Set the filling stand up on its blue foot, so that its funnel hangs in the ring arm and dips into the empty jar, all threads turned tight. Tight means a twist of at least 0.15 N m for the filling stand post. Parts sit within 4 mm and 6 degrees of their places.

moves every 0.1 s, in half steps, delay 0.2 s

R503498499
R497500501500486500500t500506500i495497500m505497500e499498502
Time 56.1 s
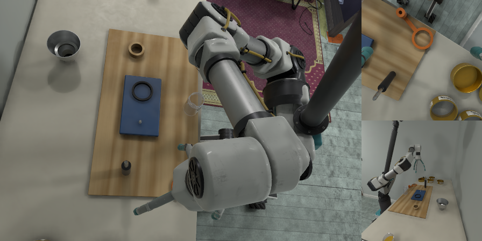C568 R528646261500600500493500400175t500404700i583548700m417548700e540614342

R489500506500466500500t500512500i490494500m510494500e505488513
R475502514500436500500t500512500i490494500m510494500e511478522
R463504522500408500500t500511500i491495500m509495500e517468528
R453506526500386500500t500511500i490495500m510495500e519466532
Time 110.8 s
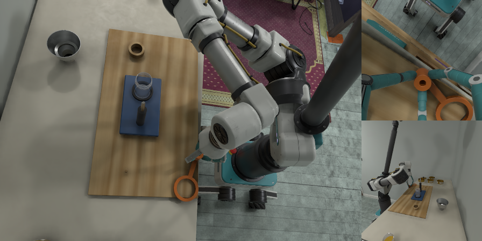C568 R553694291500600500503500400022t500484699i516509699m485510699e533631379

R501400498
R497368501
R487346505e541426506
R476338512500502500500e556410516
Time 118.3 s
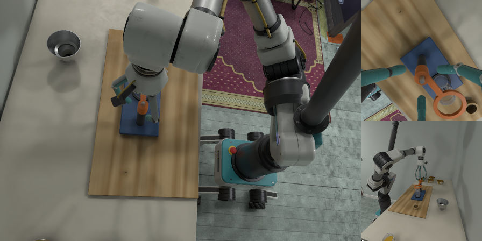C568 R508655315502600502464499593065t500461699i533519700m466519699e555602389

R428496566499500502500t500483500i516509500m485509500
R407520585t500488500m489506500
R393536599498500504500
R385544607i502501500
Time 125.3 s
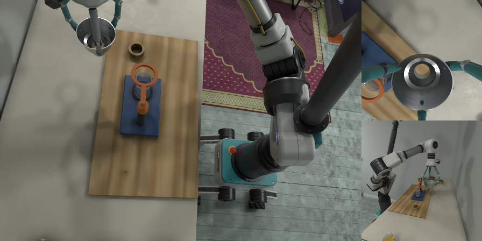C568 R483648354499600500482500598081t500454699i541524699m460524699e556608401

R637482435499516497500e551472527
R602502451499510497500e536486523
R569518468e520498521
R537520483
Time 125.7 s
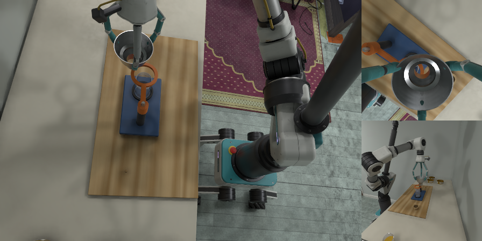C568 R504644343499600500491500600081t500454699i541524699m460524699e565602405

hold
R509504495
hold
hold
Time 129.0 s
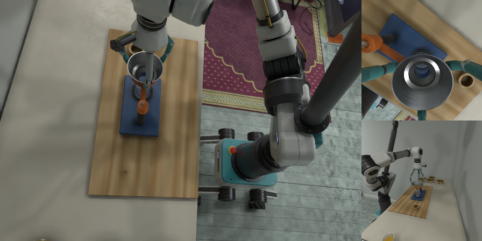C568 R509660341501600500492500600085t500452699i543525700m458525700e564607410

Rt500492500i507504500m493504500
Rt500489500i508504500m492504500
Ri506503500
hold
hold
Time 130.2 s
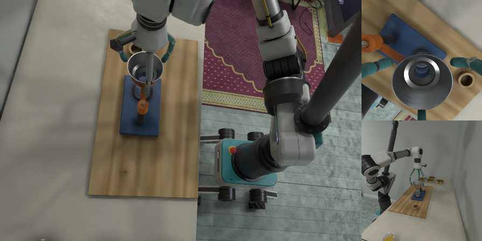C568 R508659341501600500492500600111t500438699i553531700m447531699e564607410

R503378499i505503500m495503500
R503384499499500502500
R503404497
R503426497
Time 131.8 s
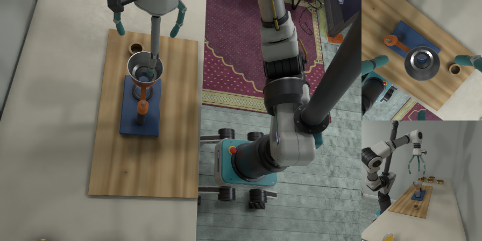C568 R508631341500600500492500600124t500431699i559534700m441534699e567597400

done
